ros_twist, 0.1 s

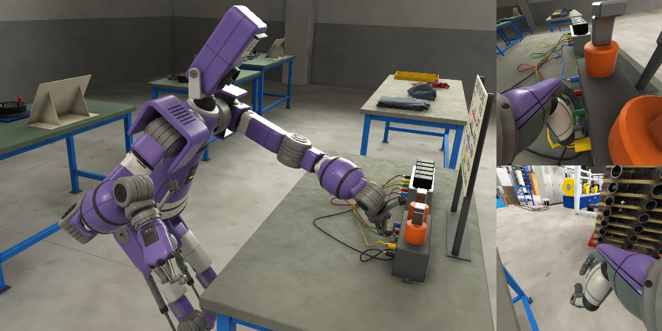R 313 -497 178, 43 26 -87, 51 -86 0, 10, tips 18 29 106, 18 65 108, 6 43 74, -10 40 66. L 703 117 39, 43 -2 -90, 17 -98 11, 2, tips 15 -34 105, 21 -60 108, 7 -44 68, -10 -42 59. Base. Camera 738 -1186 739, -36 86 -35, 92 39 3

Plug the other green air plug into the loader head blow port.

right_twist: {linear: {x: 0.000, y: 0.000, z: 0.000}, angular: {x: 0.00, y: 0.00, z: 0.00}}
right_gripper: {position: 0.010}
right_thumb: {thumb_x: 0.000, thumb_y: 0.000, thumb_z: 0.000}
right_index: {index_x: 0.000, index_y: 0.000, index_z: 0.000}
right_middle: {middle_x: 0.000, middle_y: 0.000, middle_z: 0.000}
right_ring: {ring_x: 0.000, ring_y: 0.000, ring_z: 0.000}
left_twist: {linear: {x: 0.000, y: 0.004, z: 0.001}, angular: {x: 0.00, y: 0.00, z: 0.00}}
left_gripper: {position: 0.011}
left_thumb: {thumb_x: 0.002, thumb_y: 0.011, thumb_z: 0.003}
left_index: {index_x: -0.007, index_y: -0.013, index_z: -0.001}
left_middle: {middle_x: 0.000, middle_y: 0.006, middle_z: 0.014}
left_ring: {ring_x: 0.000, ring_y: -0.003, ring_z: 0.012}
cmd_vel: {linear: {x: 0.000, y: 0.000}, angular: {z: 0.00}}
